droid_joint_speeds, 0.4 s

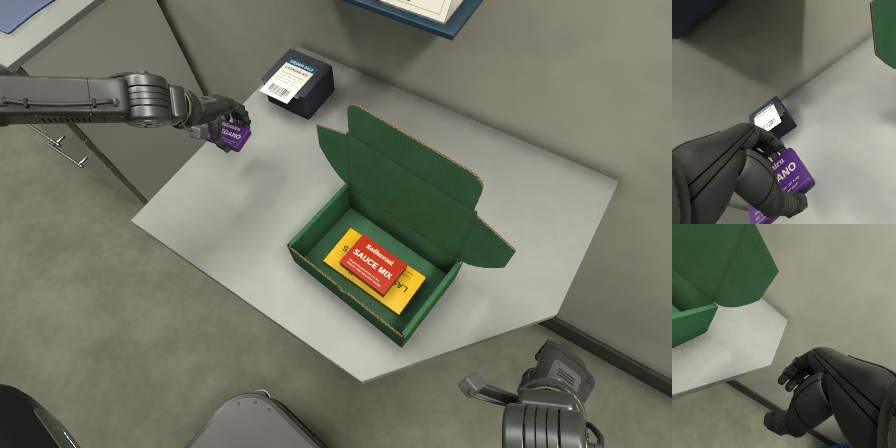R joints 30 57 -32 112 39 -70 40, 537 -297 119, 6 0 -100, 100 -3 6, 35, tips 12 16 105, 17 63 105, 3 63 105, -10 64 102, -23 65 91. L joints 101 65 -122 98 60 -38 64, 570 348 114, 3 -12 -99, -98 -17 -1, 47, tips 13 -10 104, 18 -70 105, 3 -69 105, -10 -68 102, -23 -67 91. Torso joints 746. Base. Camera 329 -186 751, 30 35 -89, 65 -76 -8

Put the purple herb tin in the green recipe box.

[-0.01, 0.01, 0.00, 0.01, 0.00, 0.00, 0.00, 0.57, 0.000, 0.000, 0.000, 0.000, 0.000, 0.000, 0.000, 0.000, 0.000, 0.000, 0.000, 0.000, 0.000, 0.000, 0.000, -0.06, -0.15, 0.08, 0.19, -0.23, -0.17, 0.36, 0.60, 0.000, 0.000, 0.000, 0.000, 0.000, 0.000, 0.000, 0.000, 0.000, 0.000, 0.000, 0.000, 0.000, 0.000, 0.000, 0.000, -0.001, 0.000, 0.000]
